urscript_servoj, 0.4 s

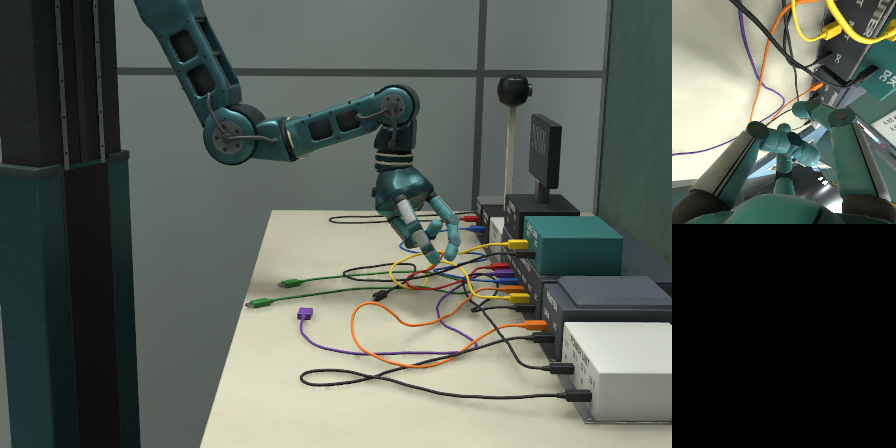R joints -16 19 90 -4 -110 32, 558 70 97, 61 -24 -75, 73 -19 66, 30, tips 0 29 106, 17 10 152, -17 10 152. Torso joints 790. Base. Camera 1084 -1244 480, -46 86 -23, 88 47 1
servoj([-0.2835, 0.3369, 1.5713, -0.0668, -1.9254, 0.5657])
rq_move(204)
set_thumb([0.000, 0.029, 0.106])
set_index([0.017, 0.010, 0.152])
set_middle([-0.017, 0.010, 0.152])
set_torso([0.790])
set_base([0.000, 0.000, 0.0000])

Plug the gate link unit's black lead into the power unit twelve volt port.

servoj([-0.3685, 0.3395, 1.5286, 0.0167, -1.9159, 1.1750])
rq_move(203)
set_middle([-0.018, 0.010, 0.152])
set_base([0.000, 0.000, 0.0001])
